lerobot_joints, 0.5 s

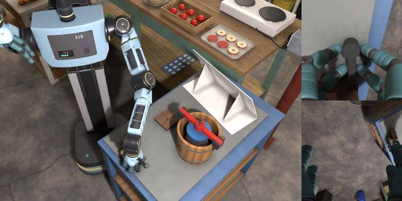R joints -23 147 65 83 -38 113 138, 372 -176 593, 0 0 -100, 0 100 0, 112, tips 19 -66 131, 19 66 131, -19 66 131, -19 -66 131. L joints 50 16 -47 53 -137 86 -32, 574 187 31, 0 0 -100, 57 -82 0, 25, tips 19 19 131, 19 -21 131, -19 -14 131, -19 15 131. Torso joints 766. Base. Camera 1142 152 1199, -62 13 -77, 20 98 0
{"right_j1.pos": -22.5, "right_j2.pos": 146.5, "right_j3.pos": 65.1, "right_j4.pos": 83.0, "right_j5.pos": -37.6, "right_j6.pos": 113.0, "right_j7.pos": 138.0, "right_grip.pos": 100, "right_thumb_x.pos": 18.6, "right_thumb_y.pos": -65.8, "right_thumb_z.pos": 131.2, "right_index_x.pos": 18.6, "right_index_y.pos": 65.7, "right_index_z.pos": 131.2, "right_middle_x.pos": -18.6, "right_middle_y.pos": 65.7, "right_middle_z.pos": 131.2, "right_ring_x.pos": -18.6, "right_ring_y.pos": -65.7, "right_ring_z.pos": 131.2, "left_j1.pos": 49.5, "left_j2.pos": 16.0, "left_j3.pos": -47.5, "left_j4.pos": 53.1, "left_j5.pos": -136.9, "left_j6.pos": 85.9, "left_j7.pos": -31.7, "left_grip.pos": 22, "left_thumb_x.pos": 18.6, "left_thumb_y.pos": 19.3, "left_thumb_z.pos": 131.2, "left_index_x.pos": 18.6, "left_index_y.pos": -21.4, "left_index_z.pos": 131.1, "left_middle_x.pos": -18.6, "left_middle_y.pos": -14.1, "left_middle_z.pos": 131.2, "left_ring_x.pos": -18.6, "left_ring_y.pos": 15.1, "left_ring_z.pos": 131.0, "t1.pos": 766.1, "forward.pos": 0.0, "left.pos": 0.0, "turn_left.pos": 0.0}

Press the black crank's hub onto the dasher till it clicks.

{"right_j1.pos": -22.5, "right_j2.pos": 146.5, "right_j3.pos": 65.1, "right_j4.pos": 83.0, "right_j5.pos": -37.6, "right_j6.pos": 113.0, "right_j7.pos": 138.1, "right_grip.pos": 100, "right_thumb_x.pos": 18.6, "right_thumb_y.pos": -65.8, "right_thumb_z.pos": 131.2, "right_index_x.pos": 18.6, "right_index_y.pos": 65.7, "right_index_z.pos": 131.2, "right_middle_x.pos": -18.6, "right_middle_y.pos": 65.7, "right_middle_z.pos": 131.2, "right_ring_x.pos": -18.6, "right_ring_y.pos": -65.7, "right_ring_z.pos": 131.2, "left_j1.pos": 49.5, "left_j2.pos": 16.0, "left_j3.pos": -47.5, "left_j4.pos": 53.1, "left_j5.pos": -136.9, "left_j6.pos": 85.9, "left_j7.pos": -31.7, "left_grip.pos": 2, "left_thumb_x.pos": 18.6, "left_thumb_y.pos": -16.3, "left_thumb_z.pos": 108.9, "left_index_x.pos": 18.6, "left_index_y.pos": 27.3, "left_index_z.pos": 93.4, "left_middle_x.pos": -18.6, "left_middle_y.pos": 32.1, "left_middle_z.pos": 90.1, "left_ring_x.pos": -18.6, "left_ring_y.pos": -31.2, "left_ring_z.pos": 90.6, "t1.pos": 766.1, "forward.pos": 0.0, "left.pos": 0.0, "turn_left.pos": 0.0}
